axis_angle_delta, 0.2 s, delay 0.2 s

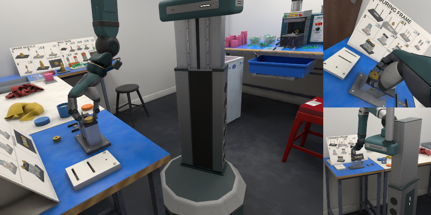R 575 -150 907, 12 13 -98, 86 -51 3, 22, tips 11 28 124, 19 66 126, 3 63 125. Base. Camera 970 345 1164, -80 -46 -39, -46 88 -10

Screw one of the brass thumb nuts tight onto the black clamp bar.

position: 0.1 0.2 0.0; rotation: -0.59 0.17 0.79 37.9; gripper: 3.2; thumb: 0.3 -0.5 0.0; index: 0.1 0.5 -0.1; middle: 0.1 0.7 0.0
base: 0.0 0.0 0.0
